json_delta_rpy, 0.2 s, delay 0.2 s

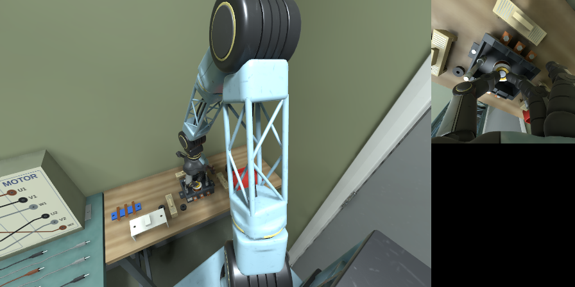R 510 -101 915, 1 0 -100, 32 -95 1, 10, tips 0 -18 176, 30 95 176, 0 16 178, -30 95 176. Camera 8 153 1647, 60 -44 -66, -59 -81 0

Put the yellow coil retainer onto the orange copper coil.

{"arm": {"position": {"x": -0.1, "y": 0.0, "z": 0.0}, "grip": 0.13, "thumb": {"thumb_x": 0.0, "thumb_y": -27.1, "thumb_z": 9.9}, "index": {"index_x": 0.0, "index_y": 8.2, "index_z": -6.1}, "middle": {"middle_x": 0.0, "middle_y": 37.9, "middle_z": 17.0}, "ring": {"ring_x": 0.0, "ring_y": 6.5, "ring_z": -4.8}}}
